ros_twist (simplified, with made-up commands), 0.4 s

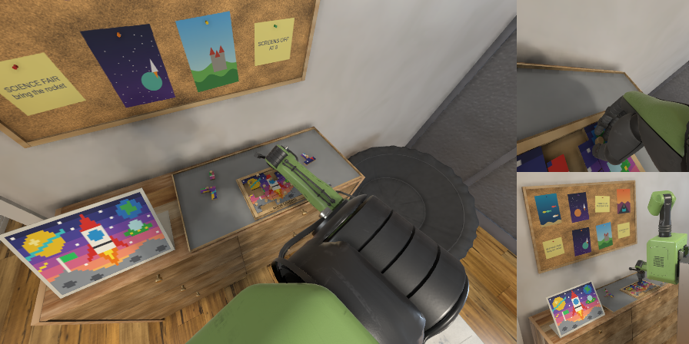R 453 -475 42, 1 -1 -100, 34 -94 2, 13, tips 15 33 125, 24 61 125, 7 60 125, -10 41 66. Base. Head -40 52. Camera 108 -49 713, 47 -39 -79, -64 -77 0

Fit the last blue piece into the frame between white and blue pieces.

twist: {linear: {x: 0.003, y: -0.123, z: 0.044}, angular: {x: -0.06, y: 0.04, z: -0.46}}
gripper: {position: 0.017}
thumb: {thumb_x: 0.000, thumb_y: -0.002, thumb_z: 0.000}
index: {index_x: 0.000, index_y: 0.009, index_z: 0.000}
middle: {middle_x: 0.000, middle_y: 0.006, middle_z: 0.002}
ring: {ring_x: 0.000, ring_y: 0.000, ring_z: 0.000}
cmd_vel: {linear: {x: 0.000, y: 0.000}, angular: {z: 0.000}}
head: {pan: 0.00, tilt: 0.00}
